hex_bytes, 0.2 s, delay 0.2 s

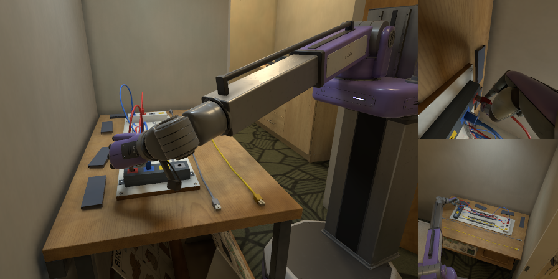R -194 290 629, -14 48 87, -98 6 -19, 0, tips 16 39 122, 16 61 122, 7 32 69, -8 29 63, -17 31 56. Base. Camera 349, 0 35 94, 100 0 0

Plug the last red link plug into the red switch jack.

7E5806806800800800FFF8098547BC81379F7C1800800800800800800800800800800800800
